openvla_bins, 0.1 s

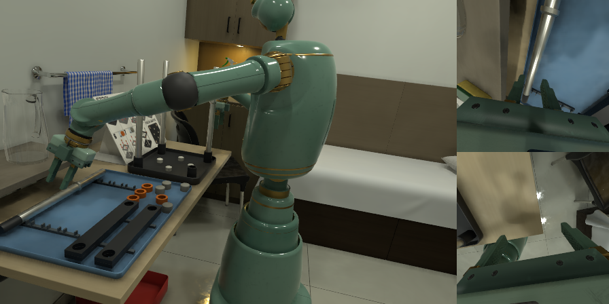R -50 -143 1577, -12 95 29, 19 -27 95, 110. L -477 82 848, -47 88 10, 88 47 -4, 33. Base. Camera 1231, 11 -95 -29

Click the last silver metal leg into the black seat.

128 128 128 128 128 128 255 126 133 128 127 128 128 77 128 128 128
